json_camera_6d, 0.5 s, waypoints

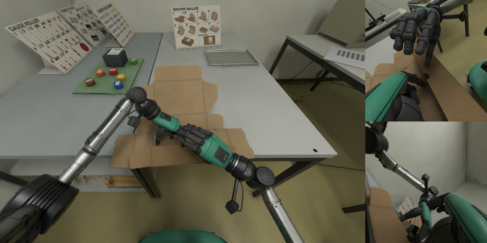R 17 77 448, -64 -15 75, -56 -58 -59, 91, tips 14 0 126, 21 106 124, 4 106 126, -13 107 122, -28 103 103. L -46 86 526, -2 80 60, -100 -2 -1, 63, tips 12 5 124, 17 -102 124, 6 -43 75, -10 -40 66, -21 -39 60. Base. Head 0 34. Camera 1187, 0 -66 -75
{"right": {"position": [0.017, 0.077, 0.448], "rotation": [-0.528, 0.798, -0.290, -0.558, -0.583, -0.590], "gripper": 0.091, "thumb": [0.014, 0.000, 0.126], "index": [0.021, 0.106, 0.124], "middle": [0.004, 0.106, 0.126], "ring": [-0.013, 0.107, 0.122], "little": [-0.028, 0.103, 0.103]}, "left": {"position": [-0.046, 0.086, 0.526], "rotation": [-0.005, 0.600, -0.800, -1.000, -0.020, -0.008], "gripper": 0.063, "thumb": [0.012, 0.005, 0.124], "index": [0.017, -0.102, 0.124], "middle": [0.006, -0.043, 0.075], "ring": [-0.010, -0.040, 0.066], "little": [-0.021, -0.039, 0.060]}, "base": [0.000, 0.000, 0.000], "head": [-0.002, 0.601]}

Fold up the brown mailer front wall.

{"right": {"position": [0.005, 0.072, 0.429], "rotation": [-0.475, 0.812, -0.339, -0.545, -0.574, -0.612], "gripper": 0.096, "thumb": [0.014, -0.042, 0.106], "index": [0.021, 0.106, 0.125], "middle": [0.004, 0.105, 0.125], "ring": [-0.013, 0.107, 0.122], "little": [-0.028, 0.105, 0.102]}, "left": {"position": [-0.047, 0.094, 0.535], "rotation": [-0.008, 0.587, -0.809, -1.000, -0.004, 0.006], "gripper": 0.048, "thumb": [0.017, -0.001, 0.125], "index": [0.014, -0.100, 0.125], "middle": [0.006, -0.043, 0.075], "ring": [-0.010, -0.040, 0.066], "little": [-0.021, -0.039, 0.060]}, "base": [0.000, 0.000, 0.000], "head": [-0.002, 0.602]}
